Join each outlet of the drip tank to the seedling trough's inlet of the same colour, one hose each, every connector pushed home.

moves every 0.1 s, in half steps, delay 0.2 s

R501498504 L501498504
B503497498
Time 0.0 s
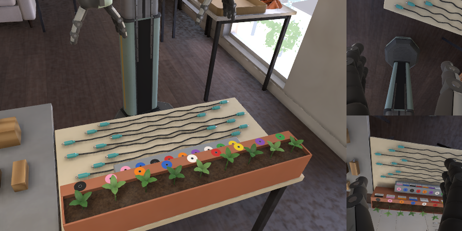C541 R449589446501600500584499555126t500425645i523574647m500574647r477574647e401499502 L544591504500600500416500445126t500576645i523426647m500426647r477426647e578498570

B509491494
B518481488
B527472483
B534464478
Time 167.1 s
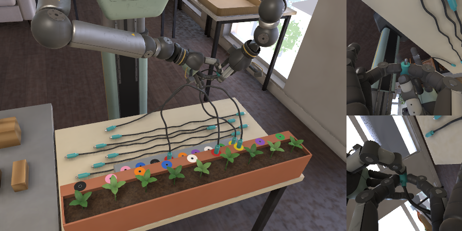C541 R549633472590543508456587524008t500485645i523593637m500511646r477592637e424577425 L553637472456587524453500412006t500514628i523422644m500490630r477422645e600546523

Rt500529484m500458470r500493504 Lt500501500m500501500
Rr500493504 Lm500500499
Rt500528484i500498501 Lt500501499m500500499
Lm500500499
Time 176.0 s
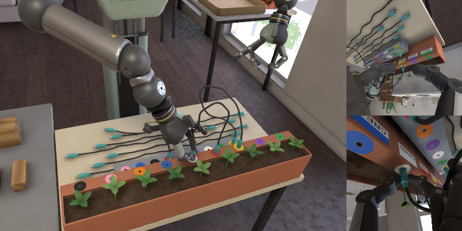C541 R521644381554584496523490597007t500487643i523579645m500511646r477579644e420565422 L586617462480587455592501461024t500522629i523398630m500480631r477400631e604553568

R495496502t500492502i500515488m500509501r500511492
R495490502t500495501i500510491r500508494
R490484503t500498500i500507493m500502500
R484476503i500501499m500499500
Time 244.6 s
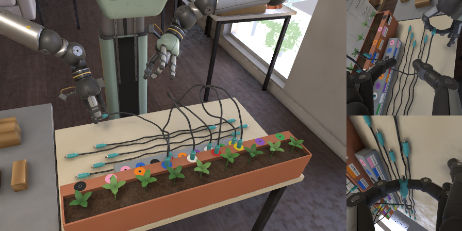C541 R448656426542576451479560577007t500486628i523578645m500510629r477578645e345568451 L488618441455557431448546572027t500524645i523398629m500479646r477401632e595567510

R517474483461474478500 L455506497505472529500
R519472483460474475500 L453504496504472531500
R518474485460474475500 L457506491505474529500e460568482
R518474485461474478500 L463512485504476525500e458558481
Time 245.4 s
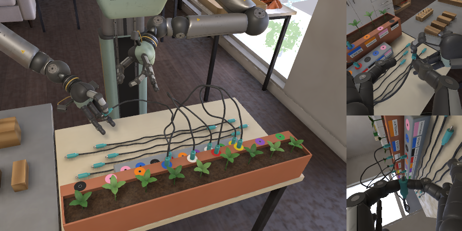C541 R456642418581523446486597520007t500486628i523578645m500510629r477578645e342577456 L469624435464545418411511545027t500524645i523398629m500479646r477401632e577594498

R515478486472482484500 L488526473502494507500
R511486493481486489500 L492518480501496504500
R507490498487492493500 L494510492499496504500
hold
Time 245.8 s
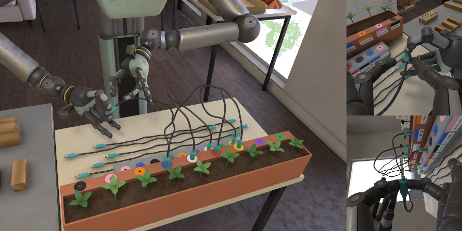C541 R459638415590502457497600498007t500486628i523578645m500510629r477578645e345581455 L466631427466544417409505541027t500524645i523398629m500479646r477401632e573597496

hold
hold
L501498503
hold
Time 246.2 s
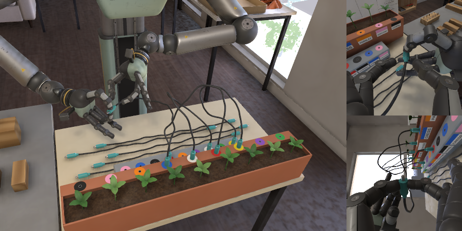C541 R460637414592497460500600492007t500486628i523578645m500510629r477578645e346582454 L465632426466543416408504539027t500524645i523398629m500479646r477401632e571598495

hold
R504498501 L503498503
hold
R503498503
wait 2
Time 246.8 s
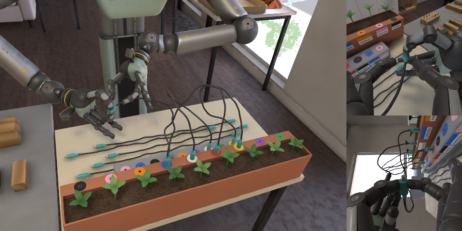C541 R460637414592497460500600492007t500486628i523578645m500510629r477578645e347582453 L465632426466543416408504539027t500524645i523398629m500479646r477401632e571598495

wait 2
L496506494
L490512486503502499500
L488516481e487520502
L490514480e485528507
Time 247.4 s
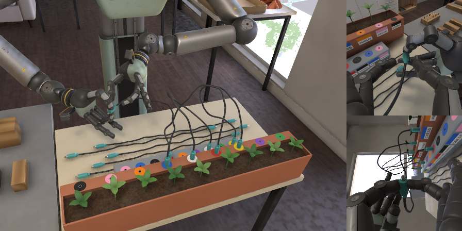C541 R460637415591497460500600492007t500486628i523578645m500510629r477578645e347582453 L465633424466543416408504539027t500524645i523398629m500479646r477401632e571598495

L491512484e485526507
L495506490
hold
L500498500
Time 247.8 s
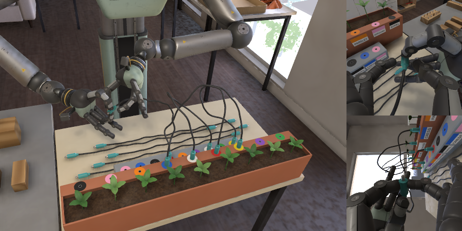C541 R460637414591497460500600492007t500486628i523578645m500510629r477578645e346582454 L462636420466544417408504540027t500524645i523398629m500479646r477401632e567603496

hold
hold
Lt500499500m500501500r500496497
Lt500496500m500504500
hold
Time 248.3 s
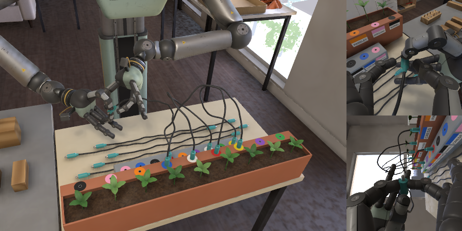C541 R460637414591497460500600492007t500486628i523578645m500510629r477578645e346582453 L462636419466544417408504540027t500524645i523398629m500479646r477401632e567604496

L501500504t500496500m500504500
Lt500496500m500504500
Lt500496500m500504500
L501498503t500496500m500504500
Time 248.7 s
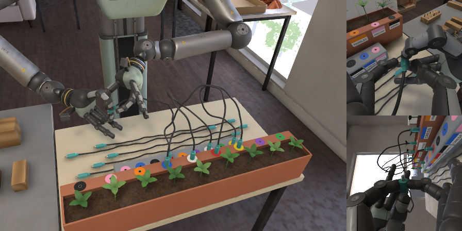C541 R460637414591497460500600492007t500486628i523578645m500510629r477578645e346582453 L462637420466544417408504540019t500520644i523398629m500483646r477398629e567604496

Lt500496500m500504500
Lt500496500m500504500
Lt500501500m500502500
Lt500496498i500501501m500508496r500502501
Lt500490496i500506505m500517492r500505504
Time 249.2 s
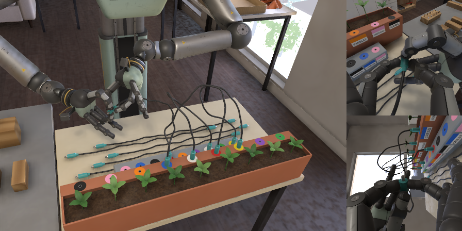C541 R460637414591497460500600492007t500486628i523578645m500510629r477578645e346582453 L462636420466544417408504540011t500516645i523398629m500487647r477397629e567604496

Lt500484493m500523488r500506505
Li500506505m500521490r500506505
Li500506505m500521490r500506505
Li500506505r500507505
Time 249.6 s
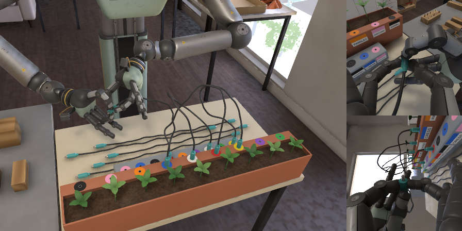C541 R460637415592497460500600492007t500486628i523578645m500510629r477578645e346582453 L462637419466544417408504540008t500515644i523402633m500489646r477402633e567604496

Li500507505r500507504
Rt500513492m500480487 Lt500483492i500504503m500526486r500507504
Rt500505498m500492497 Lt500474486m500537475r500507504
Rt500499500m500499500 Lt500472485i500502501m500539473r500507504
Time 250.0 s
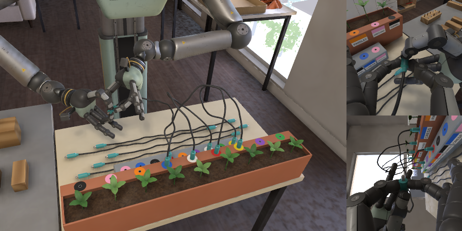C541 R460637415591497460500600492007t500486628i523578645m500510629r477578645e346582453 L462637419466544417408504540008t500515644i523410639m500489646r477411639e567604496

Rm500499500 Lt500472484i500501501m500540472r500507504
Rt500499499m500500499 Lr500507503
Rm500500499 Li500502501
Rt500498499m500502499
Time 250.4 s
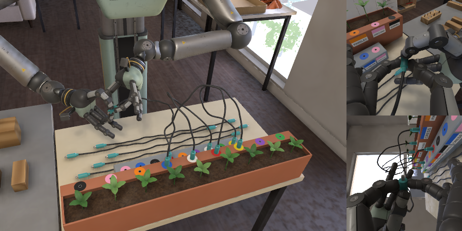C541 R460637415591497460500600492010t500484629i523578645m500512630r477578645e346582454 L462636419466544417408504540007t500513644i523411640m500489645r477418643e567604496

Rt500494500i500508496m500508500r500508496
Rt500492500i500514492m500509500r500514492 Lt500474485i500503501r500501501
Rt500495501i500516491m500507501r500517490
Rt500499501i500513491m500503501r500513491 Li500504502
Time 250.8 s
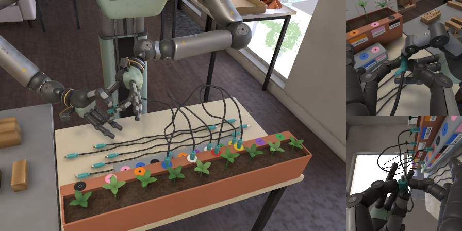C541 R460637414591497460500600492018t500481628i523581644m500516630r477581644e346582454 L462636420466544417408504540007t500513644i523414641m500489645r477422644e567604496

Ri500512491m500500501r500511492 Li500505502
Ri500505495r500508493
Ri500508493r500506495 Li500504502
hold
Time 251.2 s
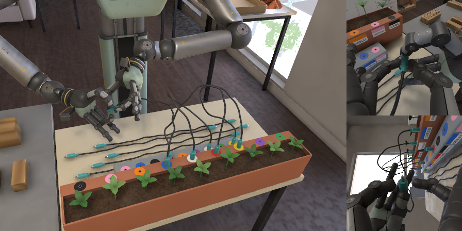C541 R460637414591497460500600492025t500478629i523597634m500520631r477599632e346582453 L462636420466544417408504540007t500513644i523420644m500489645r477423645e567604496

Ri500507494
R497498501i500504496r500501499
R489498500
R478498496i500501499
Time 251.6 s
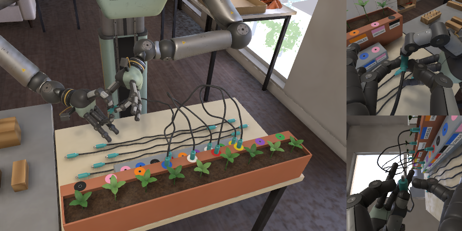C541 R460637414592497460500600492024t500478629i523601630m500520631r477602630e346582453 L462637420466544417408504540007t500513644i523421645m500489645r477423645e567604496

R462498495 L502498505
R445498493 L504498508
R427498491 L505498510499504496500
R415500489 L507498511497508490500
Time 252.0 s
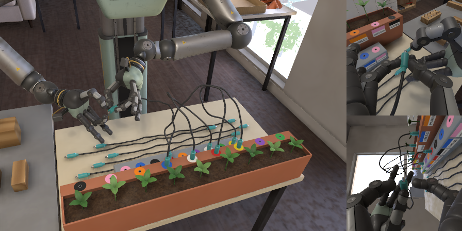C541 R452637413591497460500600492024t500478629i523603628m500520631r477602629e342579457 L462636420466544417408504540007t500513644i523421645m500489645r477423645e567604496

R415500489504502501500 L508494507495516483500
R424502492510506508500 L508494503494524475500e522468493
R442508496517510517500 L510492497494530468500e520456486
R464510500524512521500 L508490496493534466500e515452482
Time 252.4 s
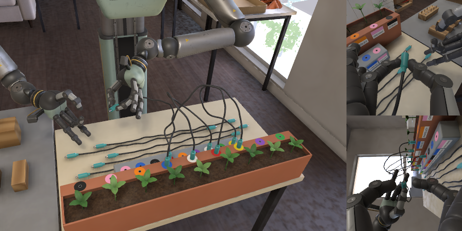C541 R436637410591499459499600495024t500478629i523603629m500520631r477602629e337575462 L463636421463546419413514548007t500513644i523421645m500489645r477423645e569602496

R476510502531516528500 L510492495494534464500e510450478
R482512504534518531500 L510492495494534464500e505446474
R485512505534518531500 L508490494494534464500
R486514504536518532500 L508490494494534462500
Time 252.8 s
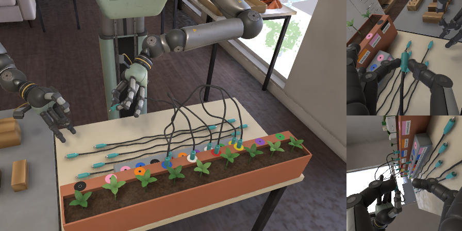C541 R427640409584524451482597516024t500478629i523603629m500520631r477602629e330565472 L465635420457553427434537566006t500513644i523421645m500489645r477423645e573592493

R484514503535518533500 L506490494492536461500
R484514503535518533500 L506490494492536463500
R486514504536518532500 L506490494494534464500
R487514502536518532500 L506490494494532464500e481440470
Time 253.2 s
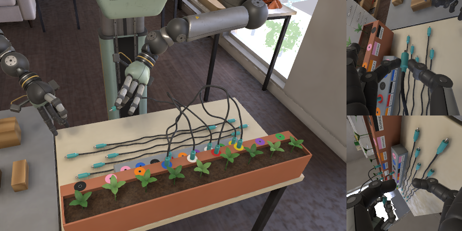C541 R423645409565558452463580547024t500478629i523603629m500520631r477602629e327558480 L466633418455563437471557577006t500513644i523421645m500489645r477423645e573578486

R487514500535518533500 L506490494494534464500e476442472
R485514499535518533500 L506490494492534461500e471446473
R485516499536518532500 L506494496492534461500e467446474
R485516499536520532500 L507498498494532462500
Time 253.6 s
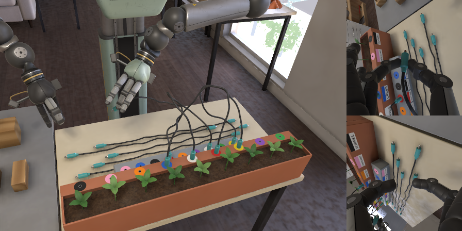C541 R420649409546580461455559568024t500478629i523603629m500520631r477602629e328559476 L467631417458571444503563577006t500513644i523421645m500489645r477423645e570568481

R488516498535520533500 L506504500497530461500
R490518499535518533500e569514401 L506510502498530459500
R489516500534518531500e575508408 L505516504498528459500
R491514501532516528500 L505520504498526457500
